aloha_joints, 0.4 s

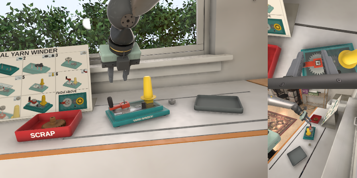R joints -22 27 42 105 -71 44 -89, 453 442 145, 60 19 -77, 28 -96 -1, 36. Torso joints 393. Camera -106 393 242, 97 0 -24, -2 -100 -9
[-0.386, 0.473, 0.737, 1.831, -1.241, 0.764, -1.558, 0.33, 0.393]

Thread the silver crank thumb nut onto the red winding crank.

[-0.084, 0.477, 0.896, 1.716, -0.804, 0.900, -1.994, 0.33, 0.392]
